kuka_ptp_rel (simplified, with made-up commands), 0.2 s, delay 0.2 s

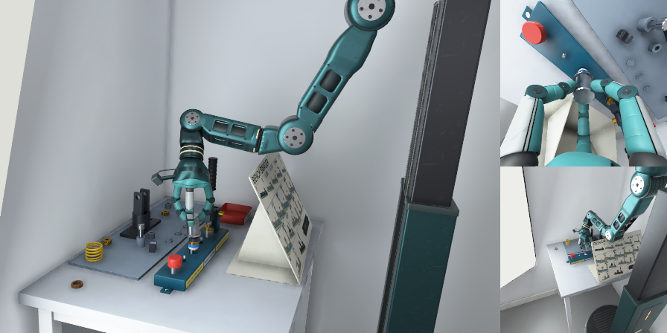R joints -8 18 80 38 -104 91, 450 110 127, -5 -6 -100, 27 -96 4, 27, tips 0 -22 151, 19 11 152, -19 11 152. Torso joints 839. Base. Camera 53 1152 563, 23 -94 -25, -96 -25 8

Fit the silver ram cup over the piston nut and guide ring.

PTP_REL {A1 0.04, A2 -0.02, A3 -0.33, A4 -0.04, A5 0.25, A6 -0.25}
GRIP(12.2)
